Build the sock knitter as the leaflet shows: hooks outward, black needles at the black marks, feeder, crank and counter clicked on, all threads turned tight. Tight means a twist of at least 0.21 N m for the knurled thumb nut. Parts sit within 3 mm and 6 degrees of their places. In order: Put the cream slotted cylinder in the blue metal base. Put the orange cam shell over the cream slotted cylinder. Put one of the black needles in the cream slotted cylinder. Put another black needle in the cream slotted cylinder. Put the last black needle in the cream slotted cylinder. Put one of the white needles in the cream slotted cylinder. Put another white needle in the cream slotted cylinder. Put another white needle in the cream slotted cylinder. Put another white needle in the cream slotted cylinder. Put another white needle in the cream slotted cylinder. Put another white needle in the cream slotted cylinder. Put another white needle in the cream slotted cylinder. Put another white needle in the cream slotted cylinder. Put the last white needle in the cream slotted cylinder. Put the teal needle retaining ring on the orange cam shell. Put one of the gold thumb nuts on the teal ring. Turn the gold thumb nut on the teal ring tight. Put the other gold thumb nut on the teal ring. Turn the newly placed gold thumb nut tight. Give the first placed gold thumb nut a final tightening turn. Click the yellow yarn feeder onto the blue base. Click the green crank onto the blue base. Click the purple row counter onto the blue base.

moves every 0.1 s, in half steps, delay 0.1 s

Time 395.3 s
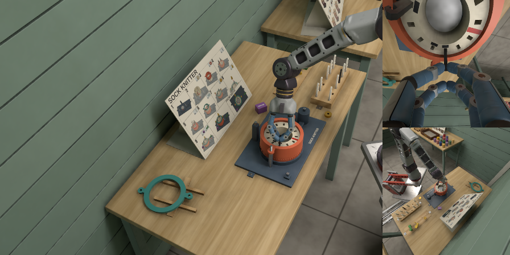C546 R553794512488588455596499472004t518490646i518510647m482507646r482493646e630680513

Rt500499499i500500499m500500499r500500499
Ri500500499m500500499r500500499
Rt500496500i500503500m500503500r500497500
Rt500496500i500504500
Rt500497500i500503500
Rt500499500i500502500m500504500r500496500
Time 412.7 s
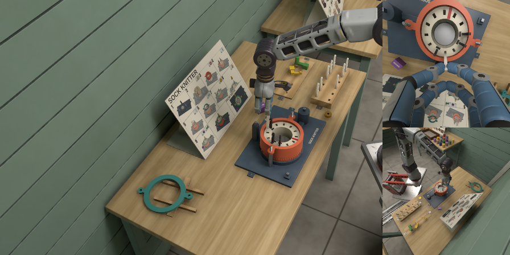C546 R541781533498600498473497404000t519492645i518508646m482505645r482495645e626681510

R502528499i502467479
R500528500i502467479
R500536500i502467479
R500548500i502467479
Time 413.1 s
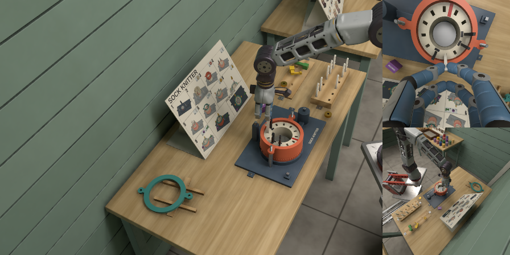C546 R541787533498600498473497404000t519492645i518508646m482505645r482495645e624682511

R500546500t499522488i502467479
R500534500i502467479
R500518500i502467479
Ri502467479
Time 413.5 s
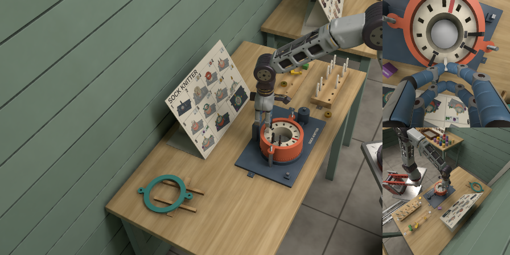C546 R541795533498600498473497404000t518492645i518508646m482505645r482495645e620684512

Ri502467479
Ri502467479
Ri502467479
Rt500514493i501479489m500480489r500520489
Rt500502499i500496499m500496499r500504499
Rt500499500i500501500m500501500r500499500
hold
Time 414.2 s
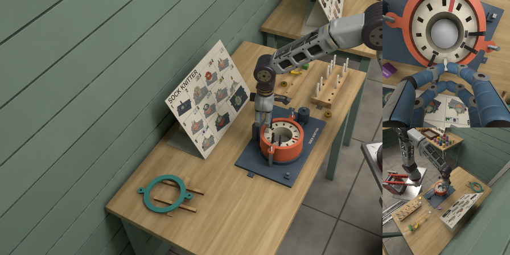C546 R541795533498600498473497404001t518491646i518508646m482505646r482494645e620684512

Rt500500499i500500499m500500499r500500499
Rt500500499i500500499m500500499r500500499
Rt500497500i500503500m500503500r500497500
Rt500496500
Rt500497500i500503500m500502500r500498500
Ri500502500m500504500r500496500
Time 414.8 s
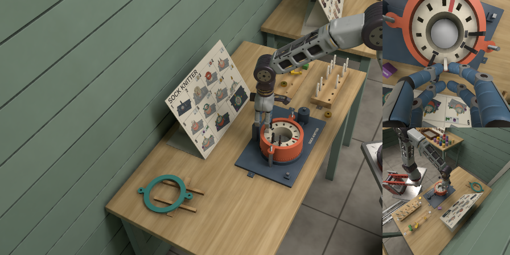C546 R541795533498600498473497404010t518487646i518512646m482509646r482490646e620684512

R500492500t501500501i500502500m500504501r500496501
R500474500m500504501r500496501
R509462508500502500500t501500501m500503501
R526468528500506500500
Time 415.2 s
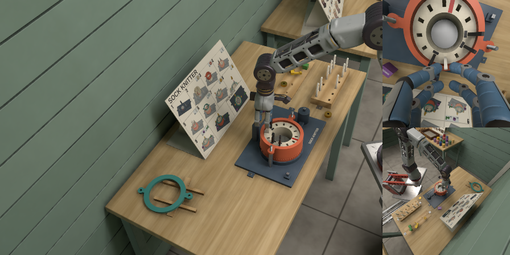C546 R541792533497600498473497404012t518486646i518514646m482513646r482487646e622683512

R550482552500516500500
R571494574500534500500
R587500587500552497500
R592506594499570496500r500499500
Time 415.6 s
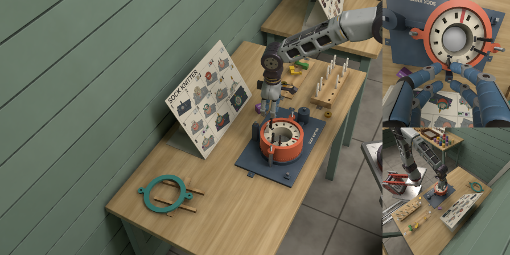C546 R550789542497600498461497408013t519486647i518514646m482514647r482486646e629680514

R592508594500580497500
R592510594500584497500
R592510594500582497500
R590512595500582497500
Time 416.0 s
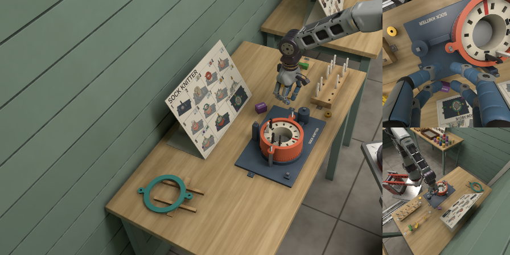C546 R570790564498600498416497446013t519486647i518514646m482514647r482485646e639678519

R590514592500584497500
R590514592502584496500
R592516594502582496500
R592516594500580497500
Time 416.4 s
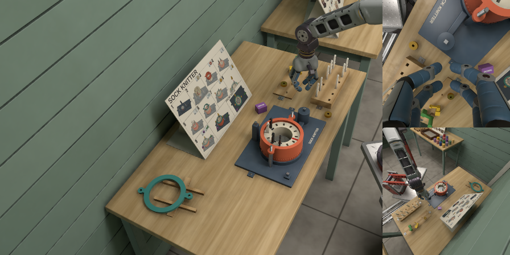C546 R587793581498600499400498495013t519486647i518514646m482514647r482485646e642679523

R589518593500574497500
R585522588502558499500
R574528577503540498500
R554534554502520499500
